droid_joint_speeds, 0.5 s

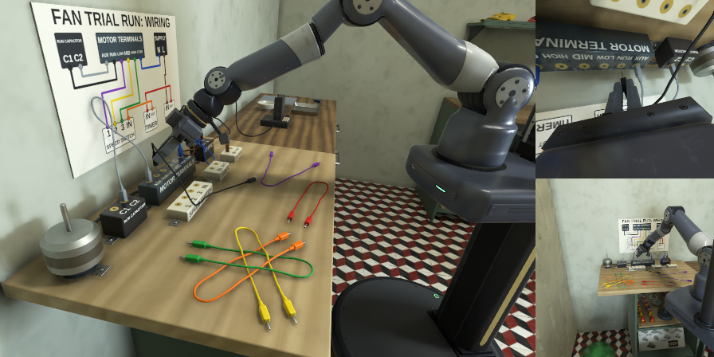R joints 7 70 49 36 23 -47, 818 -41 99, 67 15 -73, -21 98 1, 10. Torso joints 542. Base. Camera 649 649 388, -12 -89 -44, -99 10 6

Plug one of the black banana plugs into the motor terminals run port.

[-0.01, 0.07, -0.03, 0.06, -0.04, -0.06, 1.00, 0.000, 0.000, 0.000, 0.000]
